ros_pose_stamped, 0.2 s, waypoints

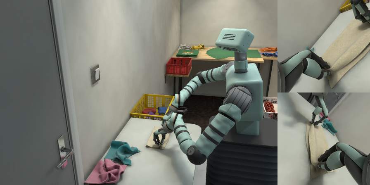R 451 -109 142, 3 3 -100, 71 70 4, 1, tips 11 29 105, 19 42 105, 4 43 106. L 460 81 142, 3 -1 -100, -100 7 -3, 0, tips 14 -29 105, 20 -41 105, 3 -41 105. Base. Camera 154 1423 997, 28 -89 -36, -96 -29 -3
right_pose: {position: {x: 0.4508, y: -0.1089, z: 0.1419}, orientation: {x: 0.387, y: 0.922, z: 0.019, w: 0.006}}
right_gripper: {position: 0.0006}
right_thumb: {thumb_x: 0.0110, thumb_y: 0.0294, thumb_z: 0.1052}
right_index: {index_x: 0.0188, index_y: 0.0420, index_z: 0.1055}
right_middle: {middle_x: 0.0036, middle_y: 0.0434, middle_z: 0.1064}
left_pose: {position: {x: 0.4601, y: 0.0812, z: 0.1417}, orientation: {x: -0.680, y: 0.733, z: -0.014, w: 0.010}}
left_gripper: {position: 0.0000}
left_thumb: {thumb_x: 0.0136, thumb_y: -0.0286, thumb_z: 0.1048}
left_index: {index_x: 0.0198, index_y: -0.0413, index_z: 0.1052}
left_middle: {middle_x: 0.0030, middle_y: -0.0410, middle_z: 0.1051}
base: {forward: 0.0000, left: 0.0000, turn_left: 0.000}

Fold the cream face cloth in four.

right_pose: {position: {x: 0.4498, y: -0.1096, z: 0.1324}, orientation: {x: 0.387, y: 0.922, z: 0.018, w: 0.006}}
right_gripper: {position: 0.0009}
right_thumb: {thumb_x: 0.0153, thumb_y: 0.0545, thumb_z: 0.0951}
right_index: {index_x: 0.0162, index_y: 0.0275, index_z: 0.0983}
right_middle: {middle_x: 0.0041, middle_y: 0.0342, middle_z: 0.1017}
left_pose: {position: {x: 0.4589, y: 0.0816, z: 0.1332}, orientation: {x: -0.680, y: 0.733, z: -0.014, w: 0.010}}
left_thumb: {thumb_x: 0.0148, thumb_y: -0.0522, thumb_z: 0.0952}
left_index: {index_x: 0.0156, index_y: -0.0276, index_z: 0.0983}
left_middle: {middle_x: 0.0040, middle_y: -0.0350, middle_z: 0.1017}
base: {forward: 0.0000, left: 0.0007, turn_left: 0.000}
